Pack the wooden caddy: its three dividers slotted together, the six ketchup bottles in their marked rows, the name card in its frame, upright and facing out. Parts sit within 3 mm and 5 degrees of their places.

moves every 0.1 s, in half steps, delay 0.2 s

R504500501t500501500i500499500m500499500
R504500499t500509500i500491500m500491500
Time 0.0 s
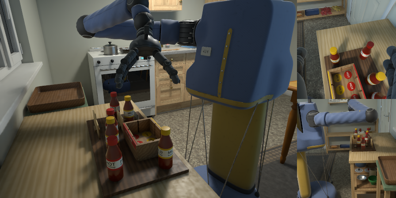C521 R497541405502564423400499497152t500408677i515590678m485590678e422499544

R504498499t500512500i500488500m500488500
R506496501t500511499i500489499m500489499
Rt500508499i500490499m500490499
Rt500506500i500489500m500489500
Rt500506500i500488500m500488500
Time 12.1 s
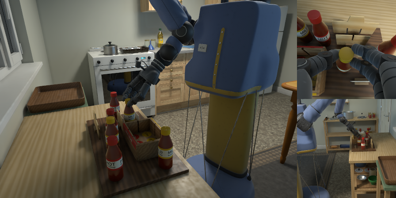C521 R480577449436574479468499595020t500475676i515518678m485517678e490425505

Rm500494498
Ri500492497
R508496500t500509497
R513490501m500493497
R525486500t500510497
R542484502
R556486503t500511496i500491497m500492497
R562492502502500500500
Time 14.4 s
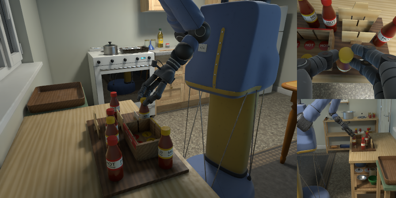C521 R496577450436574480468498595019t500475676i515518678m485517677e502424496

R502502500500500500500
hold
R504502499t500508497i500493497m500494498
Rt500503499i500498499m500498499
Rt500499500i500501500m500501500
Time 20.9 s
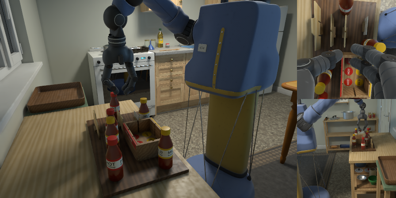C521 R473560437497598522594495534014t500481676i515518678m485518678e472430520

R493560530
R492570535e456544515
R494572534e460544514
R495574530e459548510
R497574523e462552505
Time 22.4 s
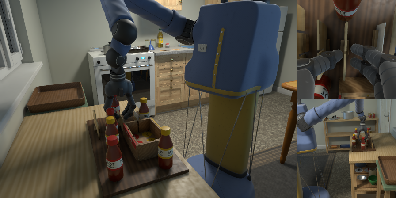C521 R469593449497598522594495534014t500481676i515518678m485518678e455452523

Rt500505500i500495500m500495500
Rt500504500i500495500m500494500
Rt500504500i500495500m500495500
Rt500504500i500495500m500494500
Rt500503499i500498499m500497499
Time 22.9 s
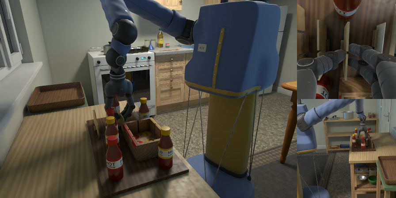C521 R469593449497598522594495534002t500487677i515511678m485511679e455452523

Rt500510495i500493496m500492496
Rt500517491i500488494m500487493
Rt500518491i500486494m500486493
Rt500518491i500486494
Rm500486494
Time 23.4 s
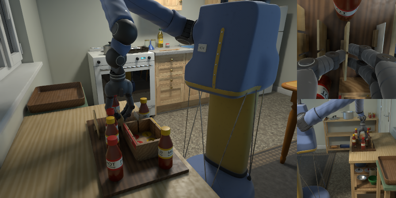C521 R469593449497598522594495534000t500489676i515510678m485509678e455452523

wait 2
R504488499
R504472499
R504448499
R505432497500498500500
R508430492500492500500e517462512
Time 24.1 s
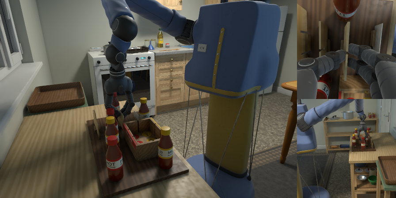C521 R469588449497598522594495534000t500489676i515510678m485509678e456450524

R513440487500486500500
R520458479502478500500
R523474474502472500500
R526488471502468500500
R527490469500466500500
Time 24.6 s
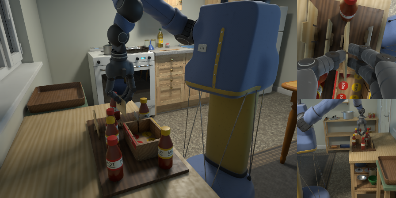C521 R472573446495598521588495547000t500489676i515510678m485509678e462439525

R527492469500464500500
R529492468500464500500
R529492468500466500500e522490478
R527492469500466500500
R525492469500466500500
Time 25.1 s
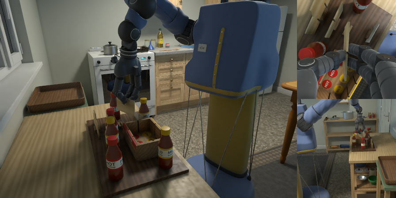C521 R479570436488598518566494575000t500489676i515510678m485509678e472433516

R527492469500464500500
R527492469498464500500
R528492471498466500500
R528492471500466500500
R527492469500464500500e518494488
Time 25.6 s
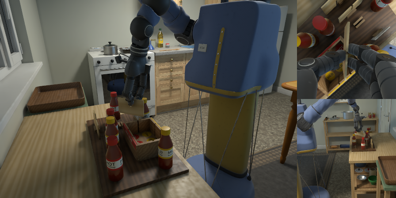C521 R485568429483598513540495592000t500489676i515510678m485509678e479430511

R527492469500466498500
R528492471500466498500
R528492471500466500500
R527492469500464500500
R527492469500466500500
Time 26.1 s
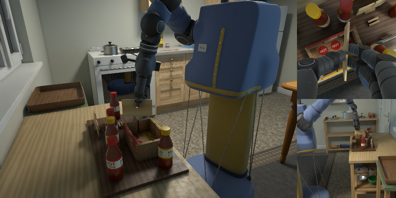C521 R492565420480598507507494600000t500489676i515510678m485509678e486426507

R528494471500466500500
R526502473500468500500
R521514476500472500500e500508492
R516528482498480500500e493516489
R511538487498486500500
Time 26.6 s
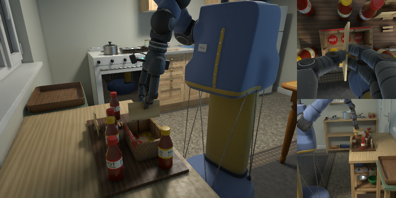C521 R499565411479598500473494596000t500489676i515510678m485509678e493424502

R507540494
R504534499
R502518501
hold
hold
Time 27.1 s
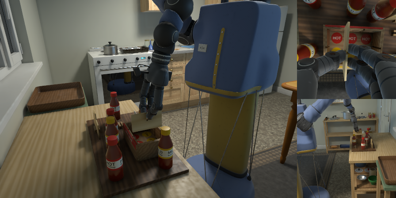C521 R500574410479598498467495594000t500489676i515510678m485509678e492429499

hold
hold
R504504499502498500500
R504508499504498501500
R504510499505498503500
R504510499505496503500
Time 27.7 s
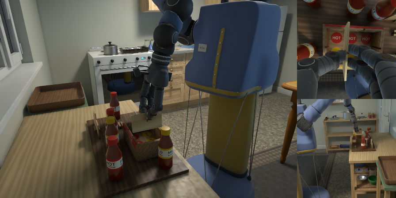C521 R500574410479598499466493594000t500489676i515510678m485509678e493429498

R504510499
R504512499
R502512500
R502510500
R504510499
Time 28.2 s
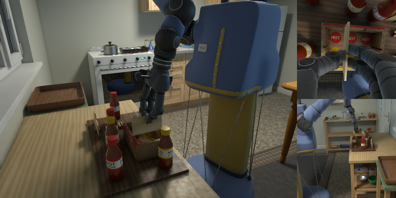C521 R500577410478598501464491593000t500489676i515510678m485509678e494431495

R504508499
R502504500
hold
hold
R504508499
R504516501
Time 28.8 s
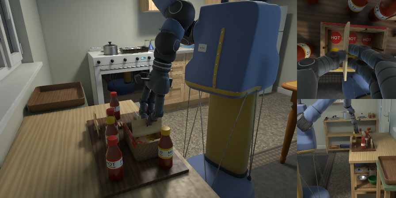C521 R500579410478598501465491593000t500489676i515510678m485509678e493432494

R504528501500500502500
R502534500
R502536500e485526489
R504534501
R506528501498500500500
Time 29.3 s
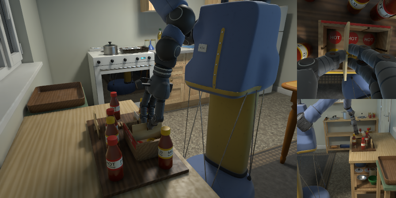C521 R500585410477597501465490593000t500489676i515510678m485509678e493436491

R504520499
R502514500
R502508500
R502504500
hold
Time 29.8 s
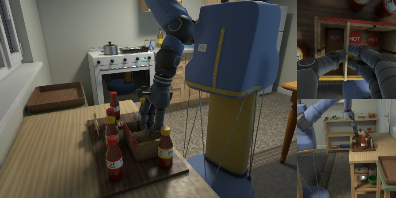C521 R500591410477597501465491593000t500489676i515510678m485509678e492439489

hold
Rt500509496i500493497m500493497
Rt500501500i500499500m500499500
Rt500499500i500501500m500501500
Rt500497500i500503500m500503500
Rt500496500i500504500m500504500
Rt500495500i500506500m500507500
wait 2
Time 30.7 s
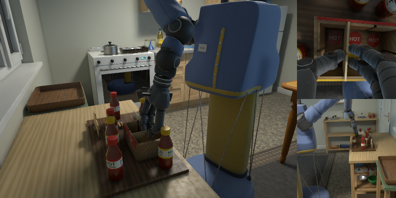C521 R500591410477597501465491593006t500484676i515514678m485513678e492439489

Rm500501500
hold
hold
hold
R504490501
R504476501500502502500
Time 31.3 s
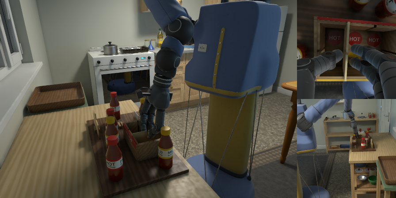C521 R500591410477597501465491593013t500482676i515518678m485518678e492439489

R502462500500510502500
R502454500500518500500
R495454505500524500500
R484460512498530500500
R478468518498534500500e476494526
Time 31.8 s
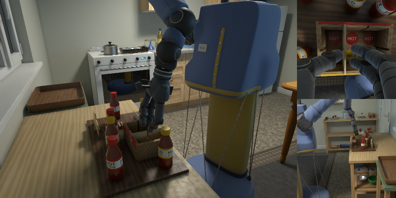C521 R500584410477597502472491595013t500482676i515518678m485518678e493435492

R471472524500536500500
R469476526500534500500
R467478526500534500500
R465478527500536500500
R465480527500536502500
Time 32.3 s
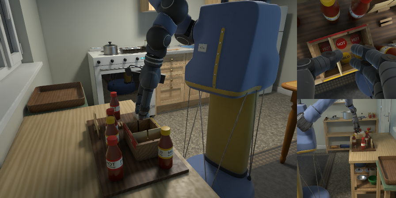C521 R493574416478597508503492600013t500482676i515518678m485518678e489432498

R466478529499536502500
R466478529498534500500
R465478527500534500500e470504530
R465478527500536502500
R467478526500536502500
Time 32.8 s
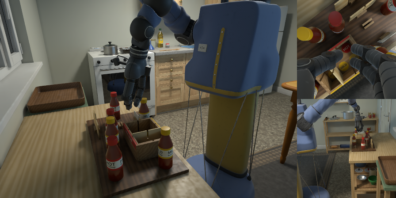C521 R481567424483597514539493592013t500482676i515518678m485518678e480431508

R465478527500534500500
R463478527500534500500
R466480529500534502500
R469484526499534502500
R471492525498536500500
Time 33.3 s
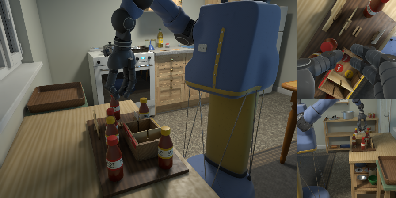C521 R472562431488597519565494576013t500482676i515518678m485518678e475431515

R471506524500536500500e464526523
R471520524500534500500e466530514
R476528518500530502500
R481528517500528502500
R488522511500520500500
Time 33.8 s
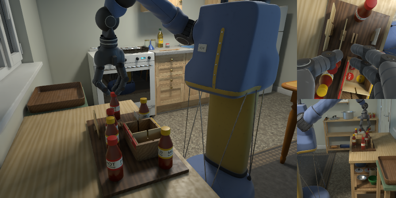C521 R463561438494598521586494550013t500482676i515518678m485518678e468434522

R492516508498512500500
R499508504499506502500
hold
hold
hold
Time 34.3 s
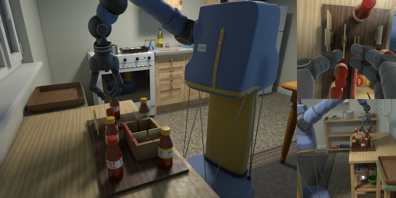C521 R458566441497598521594495535013t500482676i515518678m485518678e463438525

R502512500
R501528498
R501550498
R503568497
R504578499500500500500
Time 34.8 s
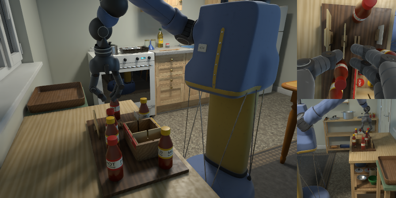C521 R459570441497598521594495535013t500482676i515518678m485518678e461442523

R502576500e476554485
R502562501e481546488
R504548499e482540492
R504532499
R504516499
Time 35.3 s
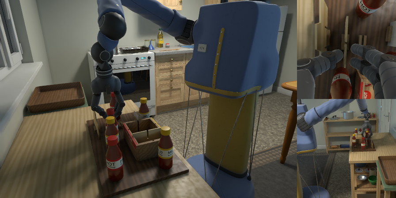C521 R458589441497598522594495534013t500482676i515518678m485518678e457453519

hold
hold
R502500501
hold
hold
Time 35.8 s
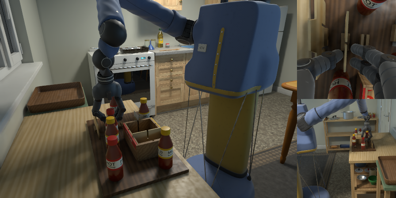C521 R459593441497598521594495535013t500482676i515518678m485518678e456454519

hold
Rt500504500i500495500m500495500
hold
Rt500504500i500495500m500495500
Rt500504500i500495500m500494500
Rt500504500i500495500m500494500
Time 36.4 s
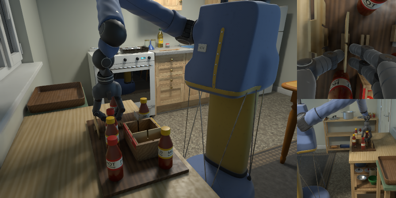C521 R459593441497598521594495535005t500485676i515513678m485513678e456454519

Rt500504500i500495500m500495500
Rt500503498i500497498m500497498
Rt500511495i500493496m500492496
Rt500517491i500488494m500487493
Rt500518491i500487494m500486493
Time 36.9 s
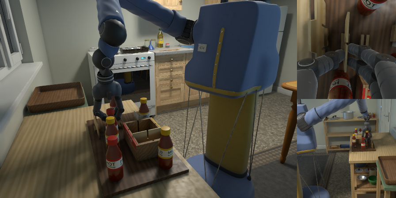C521 R459593441497598521594495535000t500487677i515510678m485510679e456454519

Ri500486494
hold
hold
R504488499
R504470499
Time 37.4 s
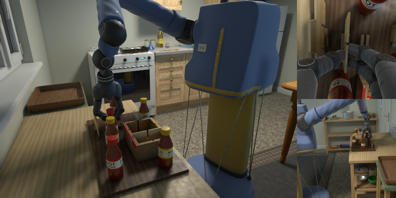C521 R459593441497598521594495535000t500488676i515510678m485509678e456454519

R504446499
R504426499
R504410499e517456519
R502404500e523452517
R507408496502496500500e522458513
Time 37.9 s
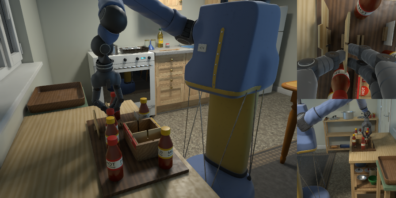C521 R459579441497598521594495535000t500488676i515510678m485509678e458448522

R513424495502490500500e520468506
R519448491502482500500e520474499
R526470490502476500500e519482491
R532484488502470500500e516488488
R536492487500466500500e514492488
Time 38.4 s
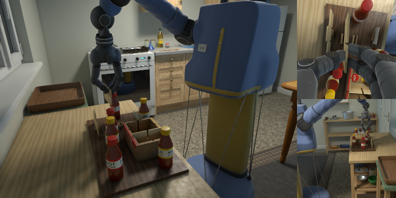C521 R462558439495598521588495546000t500488676i515510678m485509678e468432524

R538498487500466500500
R536498487502464500500
R536498485500464500500
R536498485500466500500
R536496487500466500500
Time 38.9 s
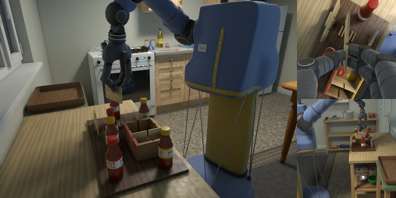C521 R471557436488598518568495573000t500488676i515510678m485509678e474428521

R536496485500464498500
R536496487500466498500e511492495
R536498487500466500500
R538498487500464500500
R536496487500464500500
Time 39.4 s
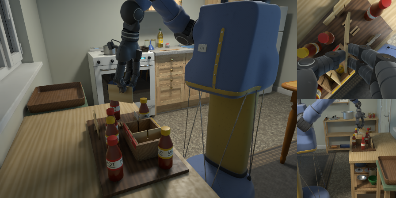C521 R479556432484598514543494590000t500488676i515510678m485509678e479424519

R534496486500466500500
R536498487502466500500
R536498487500466500500
R536496485500464498500
R534496488500464498500
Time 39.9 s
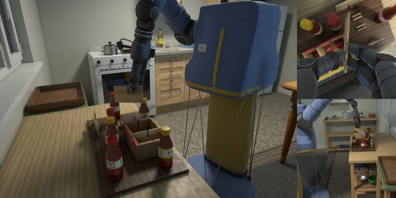C521 R489555428479598507507494600000t500488676i515510678m485509678e485419517

R534498488500466500500e505494503
R534502486500468500500
R532510488500470500500
R525532492500476500500
R517552494500482500500
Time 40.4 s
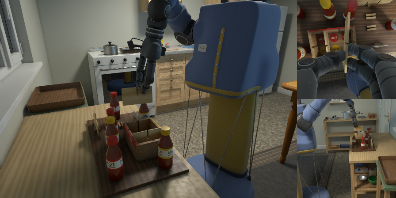C521 R497555425478598501475494597000t500488676i515509678m485509678e490417516

R511568495500490500500
R506570499e472544476
R504558501e473538482
R504536501e475528492
R504518499e479518499
